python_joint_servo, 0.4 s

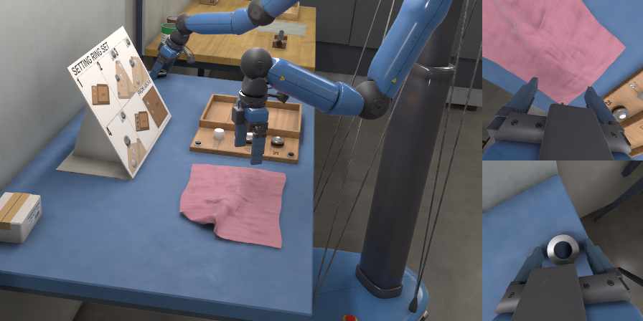R joints 53 39 39 5 -51 -12, 492 -734 18, 33 -32 -89, -69 -72 0, 82. L joints -9 14 100 0 -113 9, 503 149 102, 0 0 -100, 0 -100 0, 94. Torso joints 732. Base. Camera 1065 1364 722, -37 -82 -44, -92 37 8
right.servo_j([0.924, 0.682, 0.682, 0.096, -0.894, -0.206])
right.gripper.move(0.082)
left.servo_j([-0.155, 0.241, 1.740, 0.000, -1.981, 0.155])
left.gripper.move(0.094)
torso.move(0.732)
base.move(0.000, 0.000, 0.000)

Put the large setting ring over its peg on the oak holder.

right.servo_j([0.922, 0.686, 0.679, 0.088, -0.901, -0.202])
right.gripper.move(0.047)
